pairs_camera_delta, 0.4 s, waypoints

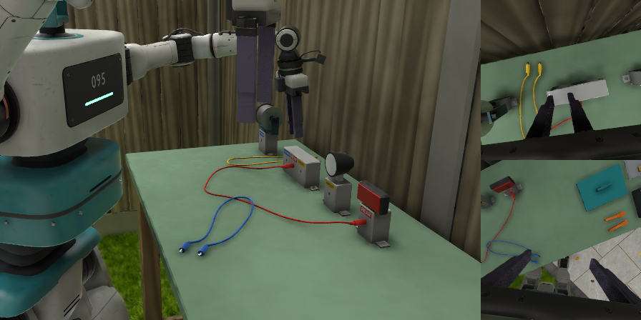R 24 -86 774, -1 95 33, -23 31 -92, 128. L 156 -81 1436, 12 93 35, 25 31 -92, 31. Base. Camera 1350, 1 -95 -32

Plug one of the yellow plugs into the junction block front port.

R: position x=+0 y=+0 z=+0 | L: position x=+57 y=+12 z=+125 rotation rx=+1.6 ry=+8.6 rz=-3.6 | base forward=+0 left=+0 turn_left=+0.0
